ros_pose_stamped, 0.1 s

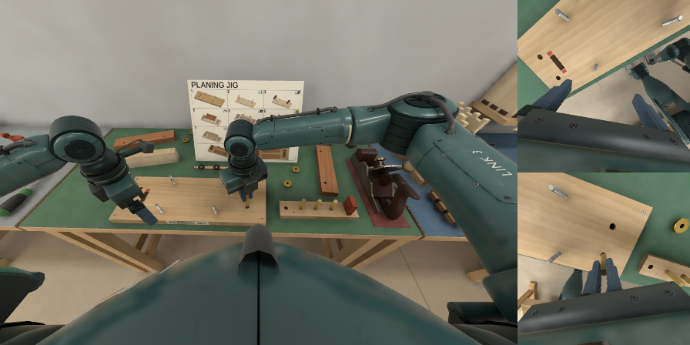R 392 36 84, 0 0 -100, 48 -88 0, 10. L 337 300 126, 0 1 -100, -71 -70 -1, 110. Base. Head 0 49. Camera 107 0 512, 66 0 -75, 0 -100 0
right_pose: {position: {x: 0.3919, y: 0.0360, z: 0.0838}, orientation: {x: 0.968, y: 0.249, z: 0.002, w: 0.000}}
right_gripper: {position: 0.0105}
left_pose: {position: {x: 0.3375, y: 0.2998, z: 0.1257}, orientation: {x: -0.923, y: 0.386, z: 0.001, w: 0.007}}
left_gripper: {position: 0.1100}
base: {forward: 0.0000, left: 0.0000, turn_left: 0.000}
head: {pan: -0.001, tilt: 0.851}

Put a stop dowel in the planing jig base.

right_pose: {position: {x: 0.3909, y: 0.0360, z: 0.0808}, orientation: {x: 0.968, y: 0.249, z: 0.002, w: 0.000}}
right_gripper: {position: 0.0002}
left_pose: {position: {x: 0.3375, y: 0.3002, z: 0.1255}, orientation: {x: -0.923, y: 0.385, z: 0.001, w: 0.006}}
base: {forward: -0.0002, left: 0.0001, turn_left: 0.000}
